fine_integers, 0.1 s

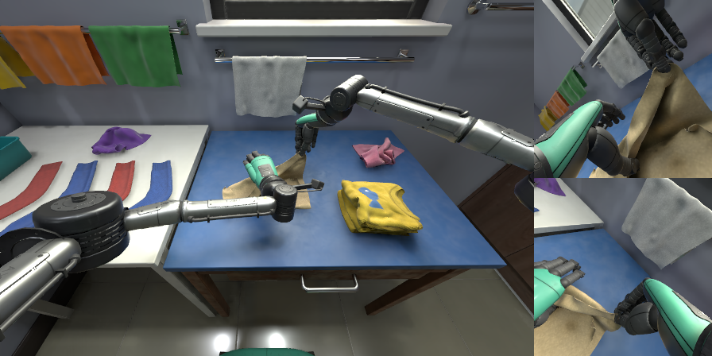R 653 -105 861, -12 8 -99, 93 35 -8, 0, tips 16 40 125, 22 49 125, 5 48 126, -13 47 122, -27 49 109. L 619 17 794, 54 20 -82, -77 -28 -58, 73, tips 15 -3 124, 21 -91 126, 4 -91 125, -13 -91 122, -28 -93 108. Base. Head 0 33. Camera 182 0 1219, 70 0 -71, 0 -100 0
65318,-10507,86052,-17191,-24580,52,0,1562,3961,12488,2203,4946,12543,479,4755,12589,-1286,4711,12166,-2719,4911,10945,61870,1657,79412,-21247,14943,-4682,7258,1465,-310,12437,2146,-9071,12567,418,-9065,12505,-1275,-9139,12187,-2795,-9303,10783,0,0,0,-13,5769

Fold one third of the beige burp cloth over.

65318,-10500,86060,-17193,-24581,50,0,2080,7836,10306,1804,2740,11467,501,3598,11920,-1285,4705,12167,-2791,4947,10933,61204,2538,79466,-21134,15142,-4741,7211,1468,-315,12439,2143,-9088,12566,421,-9081,12507,-1271,-9164,12185,-2786,-9302,10783,1,1,-1,-16,5769
